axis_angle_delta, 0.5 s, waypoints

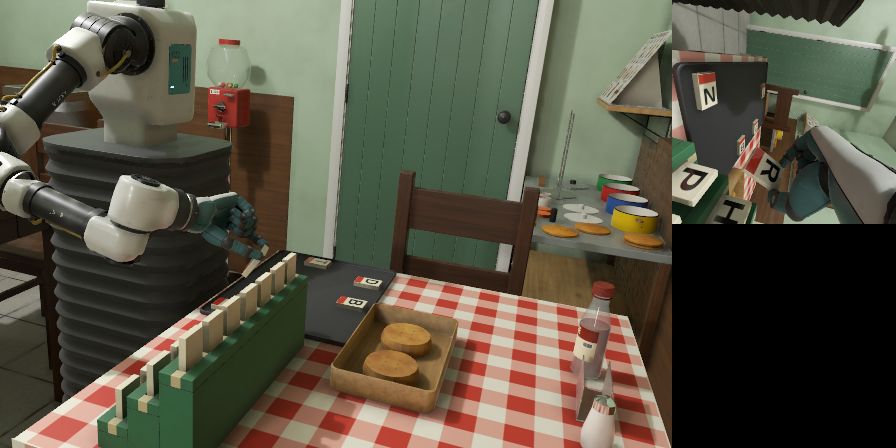R 438 -313 157, 83 28 -48, -26 96 10, 19, tips 15 21 124, 16 66 126, 6 45 63, -10 42 56, -22 42 51. Base. Camera 853 -1178 498, -29 91 -29, 94 33 7

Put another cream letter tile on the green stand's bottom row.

position: -3.5 -9.1 -1.4; rotation: -0.07 -0.95 -0.29 16.3; gripper: 0.4; thumb: 0.3 1.9 -0.4; index: 0.2 -1.7 -0.5; middle: 0.0 0.1 0.0; ring: 0.0 0.0 0.0; little: 0.1 -0.1 0.0
base: 0.0 0.0 0.0
